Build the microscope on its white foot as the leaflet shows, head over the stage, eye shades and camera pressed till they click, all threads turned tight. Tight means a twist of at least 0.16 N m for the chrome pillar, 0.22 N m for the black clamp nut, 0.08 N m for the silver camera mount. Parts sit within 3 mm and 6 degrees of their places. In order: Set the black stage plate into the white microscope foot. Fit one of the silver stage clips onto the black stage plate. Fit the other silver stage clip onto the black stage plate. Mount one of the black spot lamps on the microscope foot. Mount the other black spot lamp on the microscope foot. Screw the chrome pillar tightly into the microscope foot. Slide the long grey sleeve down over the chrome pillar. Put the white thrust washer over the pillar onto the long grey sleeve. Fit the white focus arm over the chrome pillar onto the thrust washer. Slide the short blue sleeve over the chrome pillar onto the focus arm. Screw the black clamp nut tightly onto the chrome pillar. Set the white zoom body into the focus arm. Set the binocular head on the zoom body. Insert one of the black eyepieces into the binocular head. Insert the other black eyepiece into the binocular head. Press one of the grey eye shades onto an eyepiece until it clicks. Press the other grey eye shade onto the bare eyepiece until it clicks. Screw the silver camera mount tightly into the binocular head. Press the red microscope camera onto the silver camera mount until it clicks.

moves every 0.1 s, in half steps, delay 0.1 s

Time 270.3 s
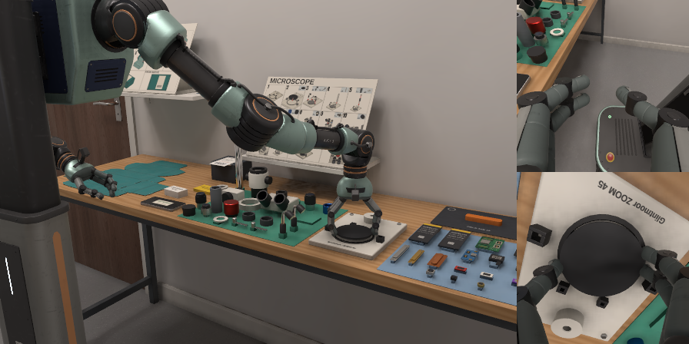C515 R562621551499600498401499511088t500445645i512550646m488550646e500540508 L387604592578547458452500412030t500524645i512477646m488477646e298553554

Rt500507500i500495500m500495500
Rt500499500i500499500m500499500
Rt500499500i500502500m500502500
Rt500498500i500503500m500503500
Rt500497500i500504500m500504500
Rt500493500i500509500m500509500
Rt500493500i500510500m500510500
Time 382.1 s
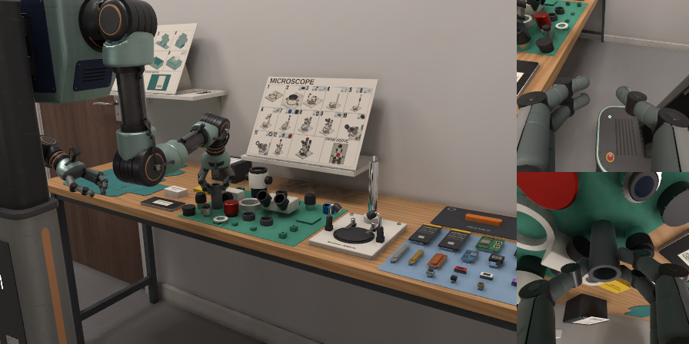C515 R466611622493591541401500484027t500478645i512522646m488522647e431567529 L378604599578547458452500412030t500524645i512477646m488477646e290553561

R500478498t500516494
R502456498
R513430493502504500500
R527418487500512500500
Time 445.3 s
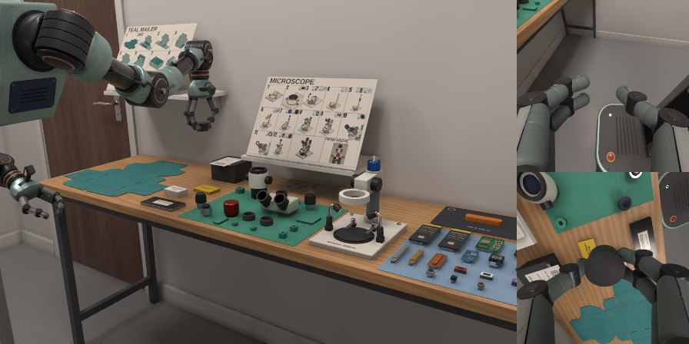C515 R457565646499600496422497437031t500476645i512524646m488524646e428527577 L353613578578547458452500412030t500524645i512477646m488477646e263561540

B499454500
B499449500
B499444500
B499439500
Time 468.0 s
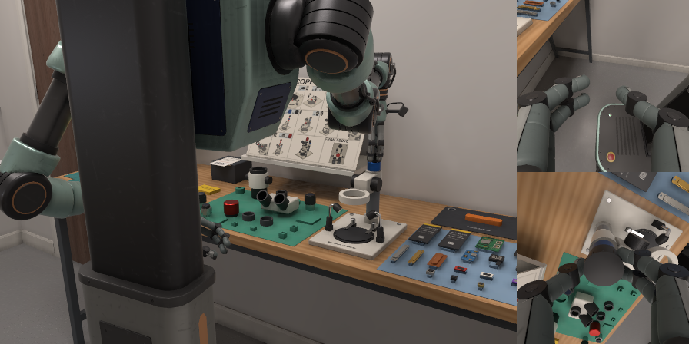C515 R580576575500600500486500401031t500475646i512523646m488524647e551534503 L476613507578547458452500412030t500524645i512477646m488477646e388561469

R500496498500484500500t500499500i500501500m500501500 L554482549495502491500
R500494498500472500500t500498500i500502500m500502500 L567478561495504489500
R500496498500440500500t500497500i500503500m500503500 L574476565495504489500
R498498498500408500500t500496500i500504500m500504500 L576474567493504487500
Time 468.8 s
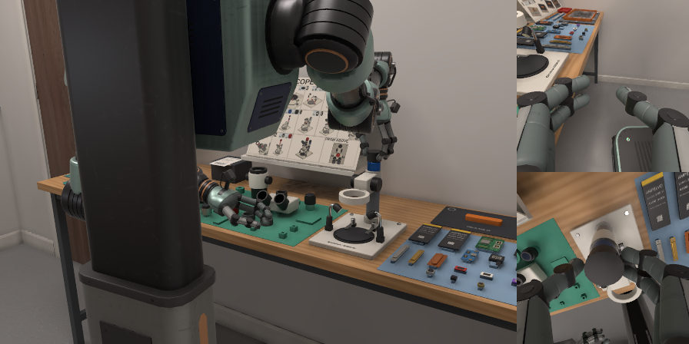C515 R580575576500600500564500423044t500469646i512530646m488530647e551534503 L503604531581531450448500415030t500524645i512477646m488477646e418575491

R498498496500390500500 L574474567493504489500
R498498496500390500500 L576474567493504487500
R498498496500388500500 L576474567493504489500
R498498496498388500500 L574476567495504489500
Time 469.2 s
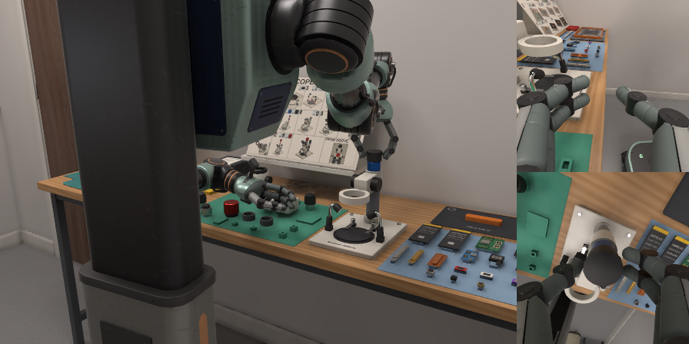C515 R580575575500600501600500492045t500469646i512530646m488530647e551535502 L519599546581521446445500417030t500524645i512477646m488477646e434573508

R500498496498388500500 L571478561495504489500
R500498496500392500500 L562482548495502491500
R500498496500390500500 L552486525496500496500
R498498496500388500500 L542492506498500498500
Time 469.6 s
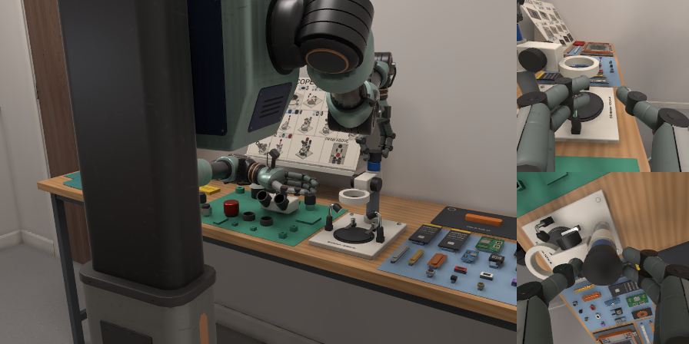C515 R580576575500600500575500566045t500469646i512530646m488530647e551534502 L534594559581512442442500419030t500524645i512477646m488477646e449565526

R498496496500388498500 L522498496
R498496496500388498500
R498498498500388500500
R500498498500388500500
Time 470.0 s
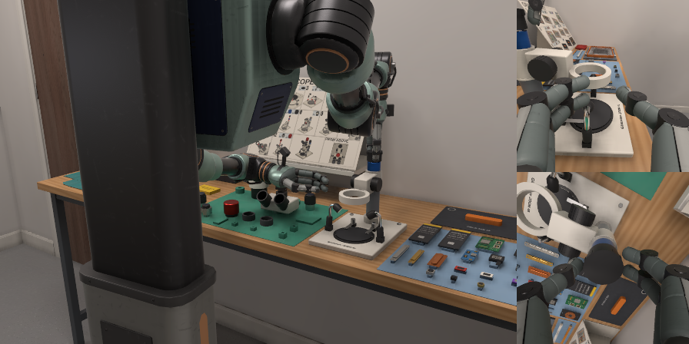C515 R580575575501600500504500600045t500469646i512530646m488530647e551535502 L540594560581510442442500419030t500524645i512477646m488477646e453561529

R502498498500390500500
R500498498500390500500
R500498498500390498500
R498498498500390498500
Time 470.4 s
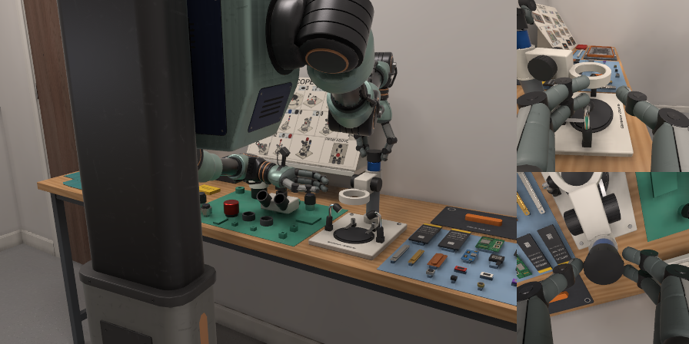C515 R580576575500600500431499572045t500469646i512530646m488530647e551535502 L540594560581511442442500419030t500524645i512477646m488477646e453561529

R498498498498390500500
R498496498498388500500
R500496498500388498500
R498498498500396498500
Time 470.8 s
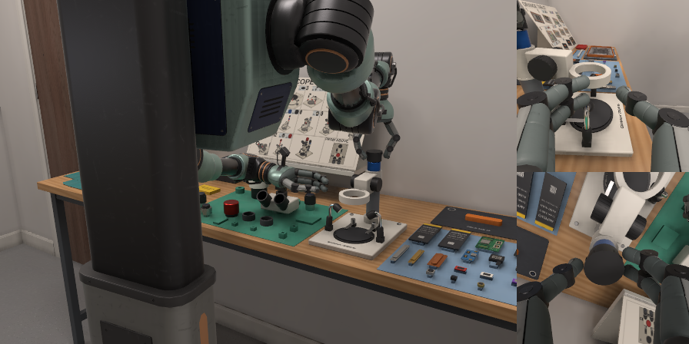C515 R580576575500600500400500501045t500469646i512530646m488530647e552534503 L540594560581511442442500419030t500524645i512477646m488477646e453561529

R498498498500434500500
R498498498500474500500
hold
hold
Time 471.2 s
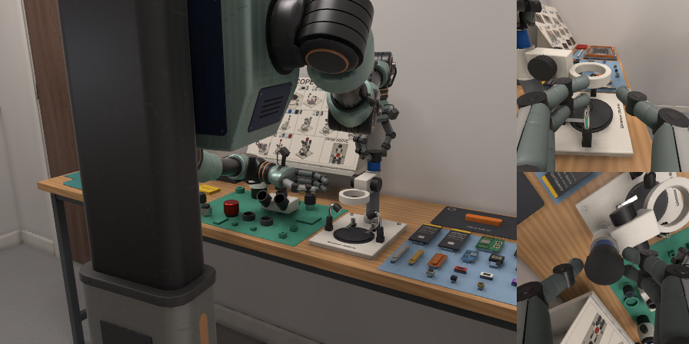C515 R580575575500600500412500453045t500469646i512530646m488530647e551534503 L540594560581511442442500419030t500524645i512477646m488477646e453561529

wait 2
L500496496
hold
R496500496
hold
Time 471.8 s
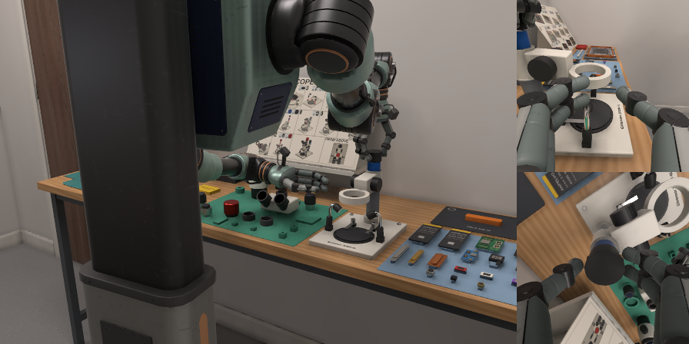C515 R580576575500600500412500453045t500469646i512530646m488530647e551534503 L540594560581511442442500419030t500524645i512477646m488477646e453562529

R498498498 L498496498
hold
R500496498500502500500t500505500i500495500m500495500
R500498496500504502500
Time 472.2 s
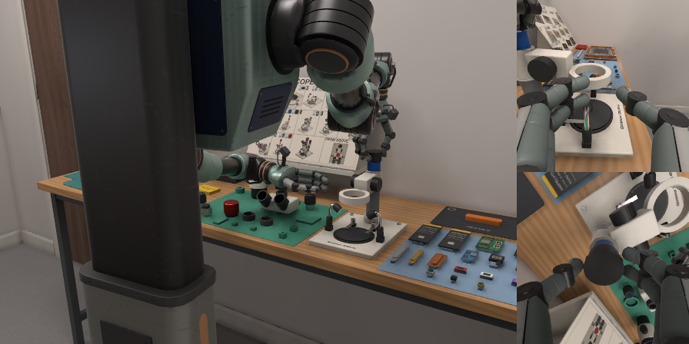C515 R580576575500600500412500453045t500469646i512530646m488530647e551534503 L540593560581511442442500419030t500524645i512477646m488477646e453562529

R500496496500510502500t500505500m500495500
R500496498500516500500t500506500i500495500m500495500
R498496498500538500500t500501500i500495500m500495500
R498498498500574500500t500502500i500499500m500499500
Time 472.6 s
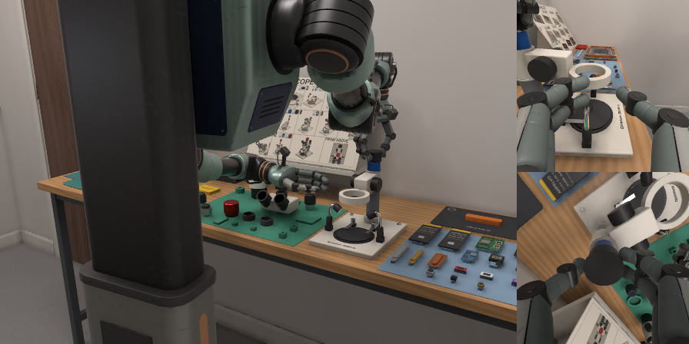C515 R580576575500600500409500460035t500474646i512526647m488526647e552534503 L540593560581511442442500419030t500524645i512477646m488477646e453562529

R498498496500600500500t500507498i500496499m500495499
R500498496500610500500t500514495i500492497m500492497
R498498496500610500500t500517494i500489496m500489496
R496496496500610500500t500513495i500491497m500492497
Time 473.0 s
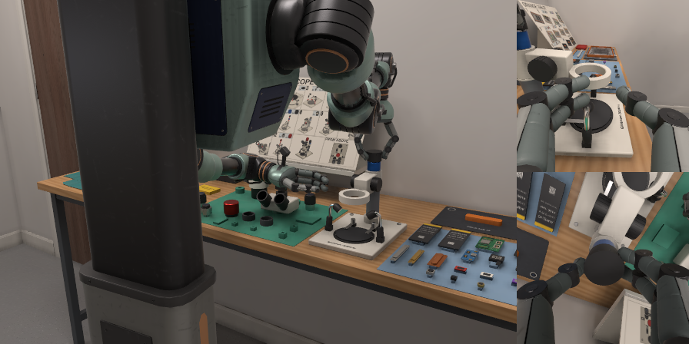C515 R580576575499600500403500523032t500475646i512524647m488523647e552534503 L540593560581511442442500419030t500524645i512477646m488477646e453562529

R496496496500610500500t500511497i500492498m500493498
R496496496500612500500
R496494498500610500500
R496496498500614500500
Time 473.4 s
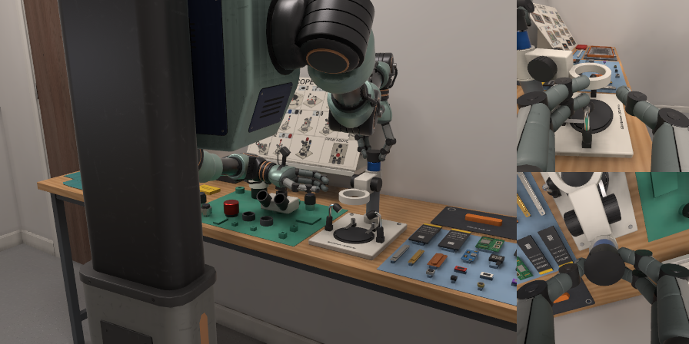C515 R580576575499600500448500585031t500476645i512524646m488523646e552534502 L540593560581511442442500419030t500524645i512477646m488477646e453562529

R496496498500614500500
R496496498500612500500t500512496i500491498m500492498
R496496500500610500500i500492498m500493498
R496496500500612500500
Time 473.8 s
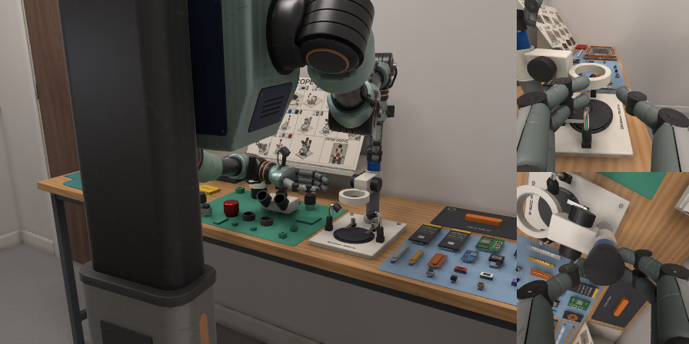C515 R580576575499600500526501597031t500475645i512524646m488523646e551535502 L540593560581511442442500419030t500524645i512477646m488477646e453562529

R498496500500614498500t500513496i500491498m500492498
R498496500500610498500t500515495i500490497m500491497
R498496500500610500500t500516494i500489497m500489497
R498496500502612500500
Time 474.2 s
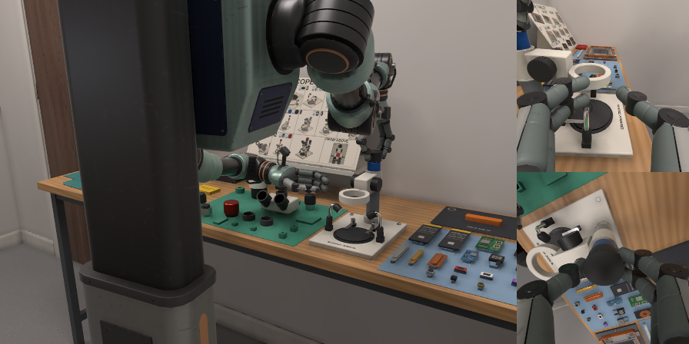C515 R580576575500600499588500548031t500475645i512523646m488523646e551535502 L540593560581511442442500419030t500524645i512477646m488477646e453562529

R500496500502612500500t500516495
R500496500500614500500 L498498498
R500496500500610500500
R502496500500612500500
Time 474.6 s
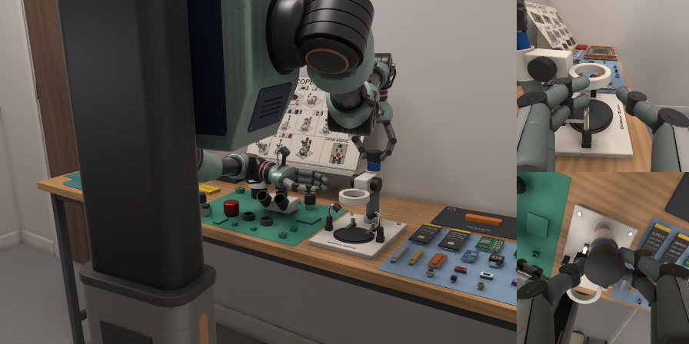C515 R580576575499600500595501470030t500476645i512524646m488523646e551535502 L540593560581511442442500419030t500524645i512477646m488477646e453562529

R502496500500614500500
R502496498500612500500
R502496498500612500500
R502496498500612500500
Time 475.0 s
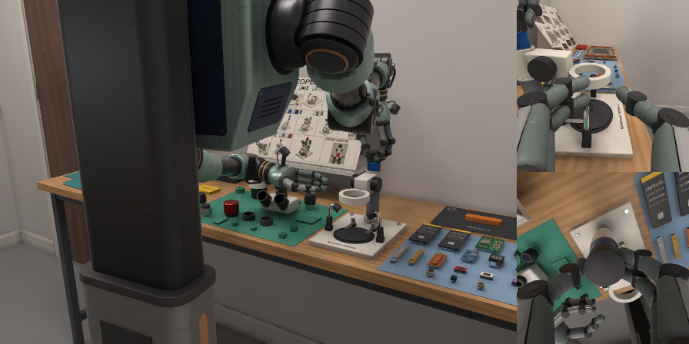C515 R580576575499600500545500410030t500476645i512524646m488523646e551534503 L540593560581511442442500419030t500524645i512477646m488477646e453562529

R502496496500588500500t500514495m500491497
R500496496500544500500t500515495i500488497m500489497
R500496496
hold
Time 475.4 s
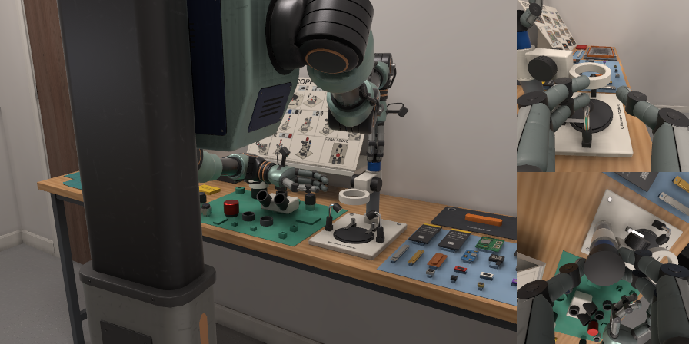C515 R580576576499600500486499401030t500476645i512524646m488523646e552534503 L540593560581511442442500419030t500524645i512477646m488477646e453562529

Rt500511497i500491498m500493498
Rt500505498i500496499m500496499 L505498492
R500496496502496498500t500501500i500499500m500499500 L513500487
R500496496502488498500t500499500i500501500m500501500 L520500482
R500496496500480500500t500498500i500503500m500503500 L522500480
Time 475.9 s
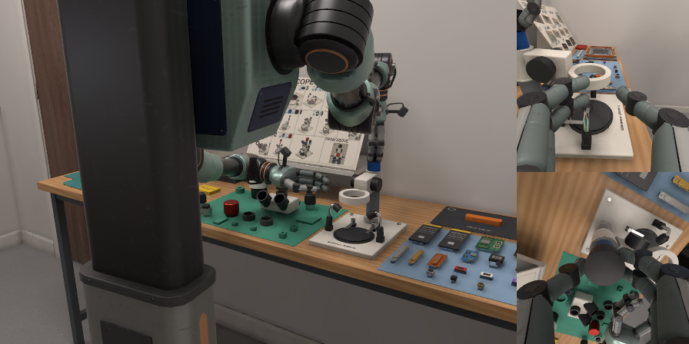C515 R580576576500600500487500401032t500475645i512524646m488523647e551534503 L541594559581510442442500419030t500524645i512477646m488477646e454562528

R500496496500456500500t500497500i500504500m500504500 L522502482
R498498498500422500500t500495500i500505500m500506500 L522502484
R496498498500398500500t500495500 L515500485
R496498498500392500500i500502500 L509498489
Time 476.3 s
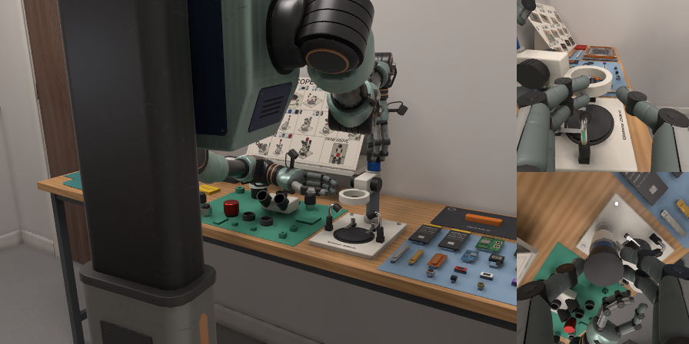C515 R580576575500600500520500402039t500471646i512528647m488527647e551534503 L546594556581511442442500419030t500524645i512477646m488477646e457561527

R496498496500392500500t500499500m500501500 L505498492
R496498496500392500500 L503498494
R498498496500388500500 L502498496
R498498498500390500500
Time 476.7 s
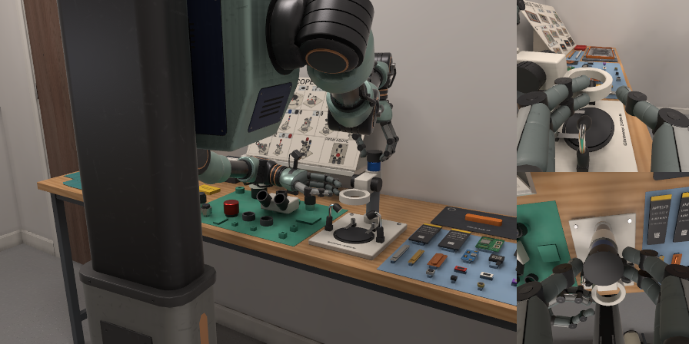C515 R580576575500600500584500446045t500468646i512530647m488530647e551534503 L548595554581511442442500419030t500524645i512477646m488477646e458561526

R498498496500390500500
R498498496500392500500
R500498496500390500500
R500498498500388500500
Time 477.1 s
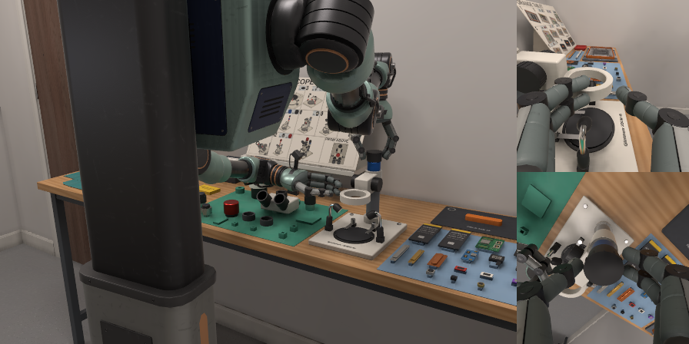C515 R580576575500600500598500522045t500468646i512530647m488530647e551534502 L548595554581511442442500419030t500524645i512477646m488477646e458561526

R500498498502390500500
R498498496502390500500
R500498496500390500500
R500498496500392500500
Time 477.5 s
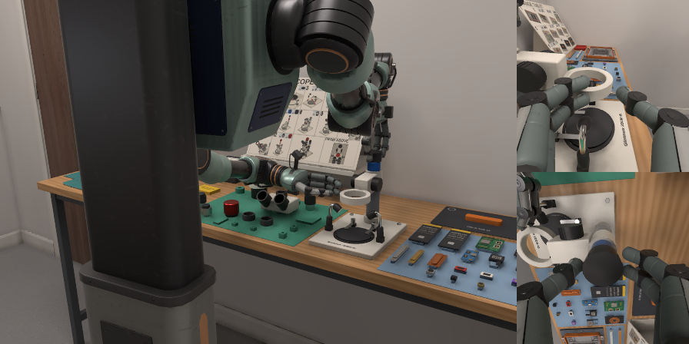C515 R580576575500600500551500586045t500468646i512530647m488530647e551535502 L548595554581511442442500419030t500524645i512477646m488477646e458561526

R500496498500388500500
R498498498500388500500
R500498498500390498500
R500498498500388498500
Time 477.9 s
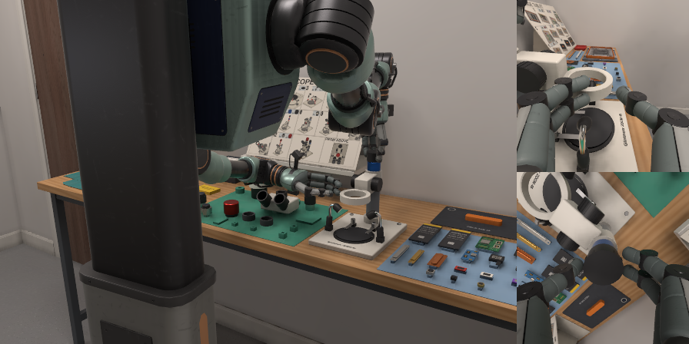C515 R580576575499600500475500597045t500468646i512530647m488530647e551534502 L548595554581511442442500419030t500524645i512477646m488477646e458561526

R498498498500388500500
R498498498500390500500
R500496498500390500500
R500496498500390500500
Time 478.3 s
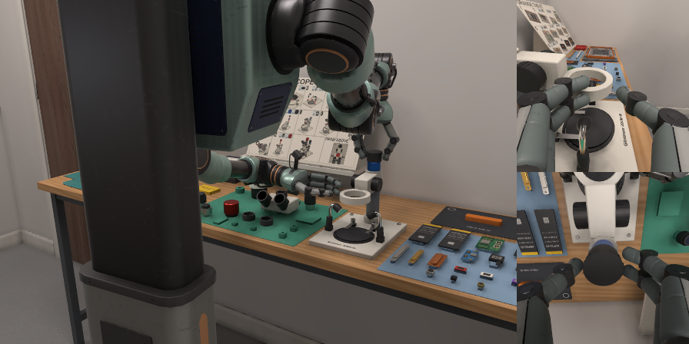C515 R580576575500600500413500549045t500468646i512530647m488530647e551534502 L548595554581511442442500419030t500524645i512477646m488477646e458561526

R498498498500388500500
R498498498500390500500
R498498498500414500500
R498496498502456500500
